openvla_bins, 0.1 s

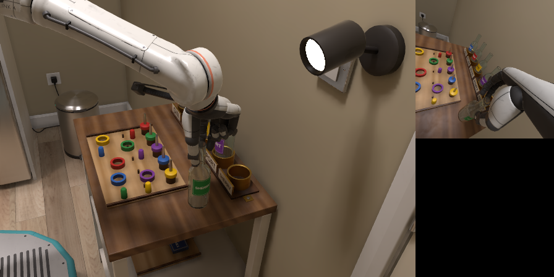R -17 28 880, -6 81 58, 33 -53 78, 49, tips 21 31 176, 34 102 178, 9 102 178, -14 57 94, -31 56 85. Base. Camera 690, 5 -83 -56

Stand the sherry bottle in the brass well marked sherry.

128 128 128 128 128 128 76 128 130 128 128 126 128 128 126 128 128 128 128 128 128 128 128 128 128
